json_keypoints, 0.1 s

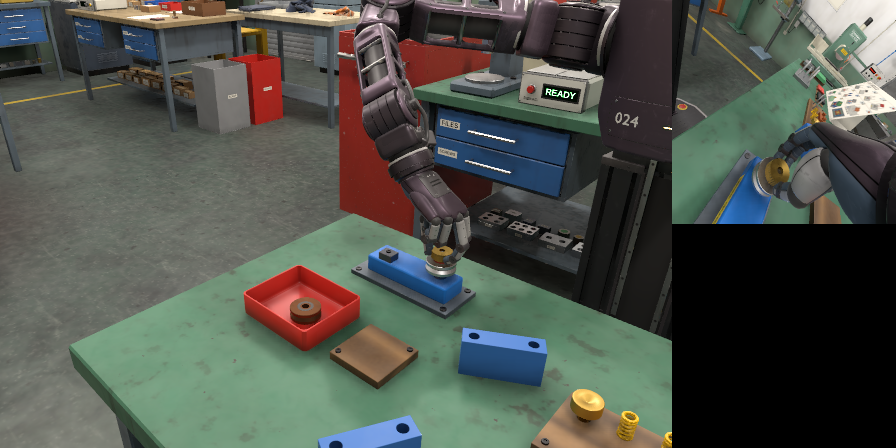R 420 -121 899, 0 1 -100, -4 100 1, 19, tips 5 24 103, 22 56 105, 5 56 105, -9 36 47, -18 35 43. Base. Camera 967 305 1284, -57 -69 -45, -77 64 -1
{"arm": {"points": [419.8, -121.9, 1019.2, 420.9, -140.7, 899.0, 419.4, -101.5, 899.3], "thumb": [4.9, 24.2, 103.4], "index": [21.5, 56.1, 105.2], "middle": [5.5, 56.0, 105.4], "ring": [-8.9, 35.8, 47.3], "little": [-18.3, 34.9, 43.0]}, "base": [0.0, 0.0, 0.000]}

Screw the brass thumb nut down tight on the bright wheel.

{"arm": {"points": [419.0, -122.5, 1019.2, 419.9, -142.7, 899.1, 418.7, -101.6, 899.3], "thumb": [4.8, 22.1, 103.4], "index": [21.6, 58.1, 105.3], "middle": [5.5, 58.1, 105.5], "ring": [-9.1, 36.0, 47.1], "little": [-17.7, 34.0, 43.7]}, "base": [-0.1, 0.0, 0.000]}
